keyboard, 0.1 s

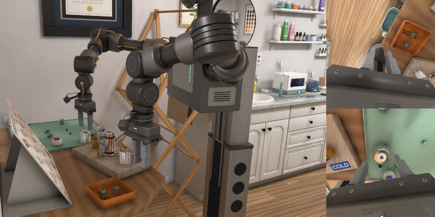R -349 461 1461, 0 100 0, -71 1 70, 66. L -52 389 898, 0 100 0, -71 0 71, 28. Base. Camera 550, 1 24 97, 100 -3 0

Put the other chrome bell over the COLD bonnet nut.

R> f1 w1
